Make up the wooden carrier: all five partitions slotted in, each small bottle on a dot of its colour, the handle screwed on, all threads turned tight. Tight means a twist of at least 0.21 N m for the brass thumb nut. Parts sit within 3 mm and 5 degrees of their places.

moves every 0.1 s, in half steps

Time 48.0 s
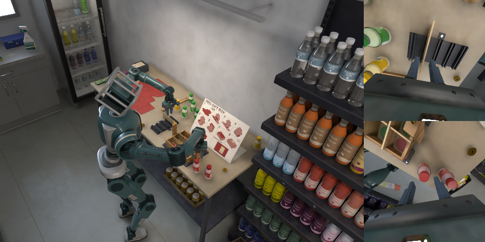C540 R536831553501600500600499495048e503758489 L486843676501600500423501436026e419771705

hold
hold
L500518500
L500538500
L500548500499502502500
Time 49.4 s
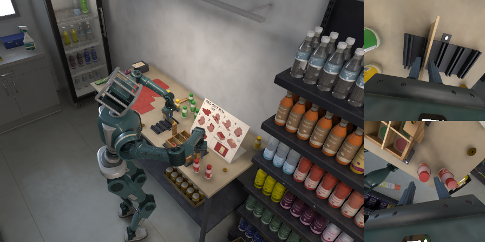C540 R536831554501600500600499495048e503758489 L486856676500600500423500436016e422776705

hold
hold
hold
hold
hold
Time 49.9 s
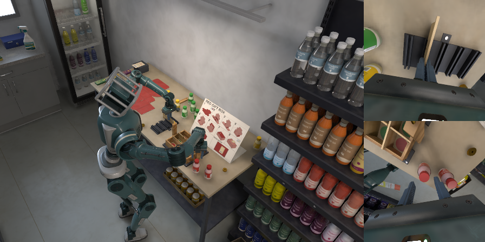C540 R536831554501600500600499495048e503758489 L486856676500600500423500437003e422776705

L500472500498498499500
L501440498498494499500e491472499
L506412485500484500500
L510402471502474501500
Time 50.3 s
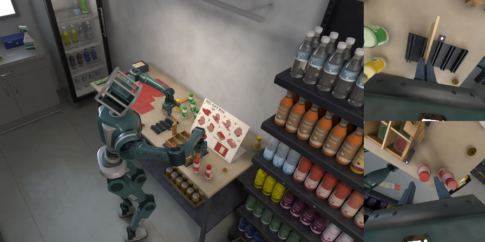C540 R536831554501600500600499495048e503758489 L487843674500600500428500431003e420772705

L514404460500466500500
L518412453500462500500
L521422448500462500500
L522430446500462500500
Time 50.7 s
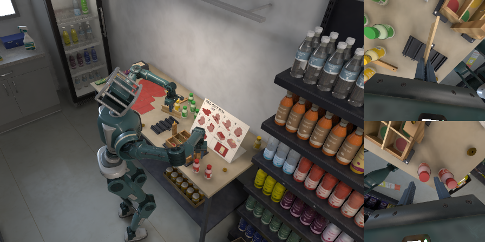C540 R536831554501600500600499495048e503758489 L491825664500600500449500414003e424764702

L522436446500462500500e535458472
L521442445500462500500e537458468
L522446443500462500500e538462467
L524450440498462499500e536466466
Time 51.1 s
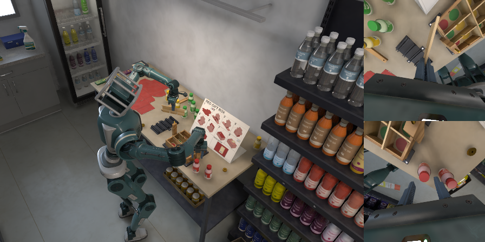C540 R536831554501600500600499495048e503758489 L495813652500600500475500403003e432755696

L525456438498462499500e538466462
L526462436500462500500
L527470434500462500500
L527478430500462500500
